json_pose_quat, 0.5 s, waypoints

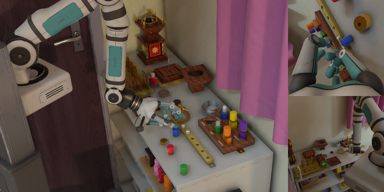R 426 -343 63, 51 -68 -53, 67 70 -26, 33, tips 0 -29 146, -22 7 87, -9 -14 111, -16 23 146, -39 -13 146. Base. Camera -594 -1286 1115, 57 61 -55, 69 -72 -8
{"arm": {"position": [0.426, -0.343, 0.063], "rotation": [0.395, 0.266, 0.832, -0.284], "gripper": 0.033, "thumb": [0.000, -0.029, 0.146], "index": [-0.022, 0.007, 0.087], "middle": [-0.009, -0.014, 0.111], "ring": [-0.016, 0.023, 0.146], "little": [-0.039, -0.013, 0.146]}, "base": [0.000, 0.000, 0.000]}

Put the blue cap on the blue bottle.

{"arm": {"position": [0.422, -0.342, 0.060], "rotation": [0.392, 0.271, 0.831, -0.285], "gripper": 0.035, "thumb": [0.000, -0.028, 0.146], "index": [-0.020, 0.007, 0.093], "middle": [-0.012, -0.016, 0.105], "ring": [-0.016, 0.022, 0.146]}}
